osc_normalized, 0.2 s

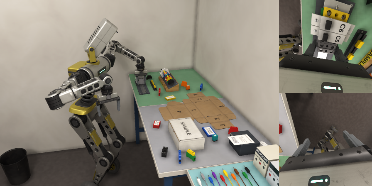R 311 -301 175, 0 0 -100, -67 -74 0, 110. L 223 466 32, 0 0 -100, 87 50 0, 55. Base. Camera 951 -1392 896, -34 83 -44, 93 36 -4

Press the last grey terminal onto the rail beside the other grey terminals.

[0.000, 0.000, 0.000, 0.000, 0.000, 0.000, -1.00, 0.002, -0.001, -0.063, 0.001, 0.000, -0.009, 0.19, 0.000, 0.000, 0.000]
